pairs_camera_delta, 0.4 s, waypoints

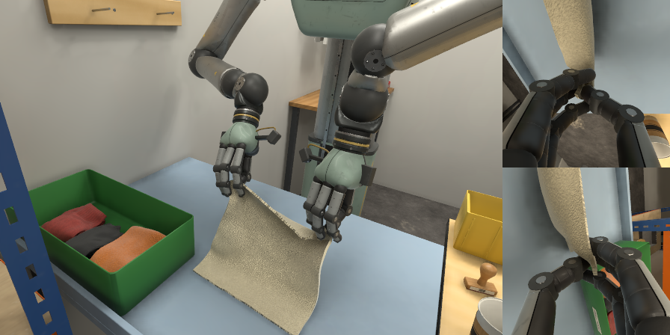R -40 47 658, -18 96 -20, -51 -26 -82, 0, tips 0 -2 142, 23 -2 143, 0 14 148, -23 -3 143. L 137 111 550, -20 96 21, 77 2 64, 0, tips 0 2 142, 23 1 143, 0 -13 149, -23 2 144. Base. Camera 506, 5 -90 -44

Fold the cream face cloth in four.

R: position x=+19 y=+15 z=+43 rotation rx=+2.5 ry=+1.7 rz=-1.0 thumb thumb_x=+0 thumb_y=+9 thumb_z=-5 index index_x=+0 index_y=+0 index_z=+0 middle middle_x=+0 middle_y=-12 middle_z=-4 ring ring_x=+0 ring_y=+1 ring_z=+0 | L: position x=+19 y=+15 z=+43 rotation rx=+1.7 ry=+0.5 rz=-0.9 grip=+1 thumb thumb_x=+0 thumb_y=-9 thumb_z=-5 index index_x=+0 index_y=+0 index_z=+0 middle middle_x=+0 middle_y=+15 middle_z=-5 ring ring_x=+0 ring_y=+0 ring_z=+0 | base forward=+0 left=+0 turn_left=+0.0
